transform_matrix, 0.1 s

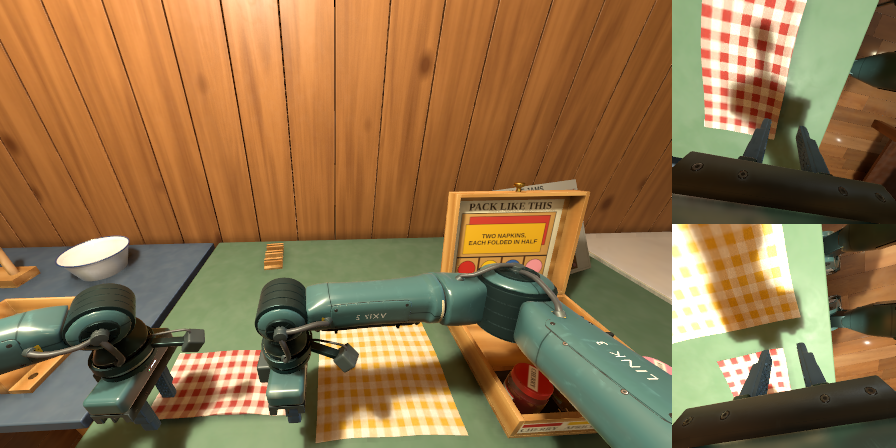R 348 55 64, 0 0 -100, -100 -1 0, 36. L 347 277 63, 0 0 -100, -100 0 0, 36. Base. Camera 120 -3 513, 89 -3 -46, -4 -100 0
right matrix: 0.010 -1.000 -0.003 0.348 -1.000 -0.010 -0.004 0.055 0.004 0.003 -1.000 0.064; gripper: 0.036
left matrix: 0.005 -1.000 -0.001 0.347 -1.000 -0.005 -0.003 0.277 0.003 0.001 -1.000 0.063; gripper: 0.036
base: 0.000 0.000 0.000

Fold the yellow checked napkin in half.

right matrix: 0.006 -1.000 -0.009 0.365 -1.000 -0.006 -0.005 0.003 0.004 0.010 -1.000 0.064
left matrix: 0.005 -1.000 -0.003 0.366 -1.000 -0.005 -0.003 0.225 0.003 0.003 -1.000 0.064
